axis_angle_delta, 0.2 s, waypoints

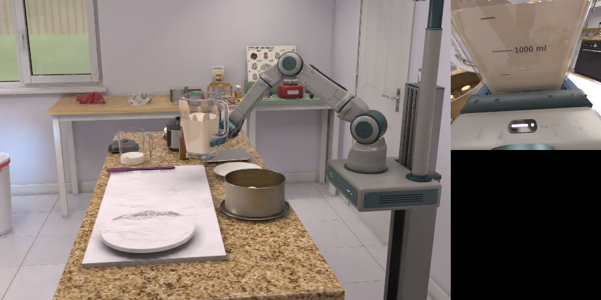R 692 -52 182, 60 80 -3, 80 -60 0, 105. Base. Camera 835 1783 669, -12 -95 -27, -99 13 -1

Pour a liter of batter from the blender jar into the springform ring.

position: 0.1 0.1 0.3; rotation: -0.47 0.80 0.37 0.3; gripper: 9.5
base: -4.2 0.0 0.0
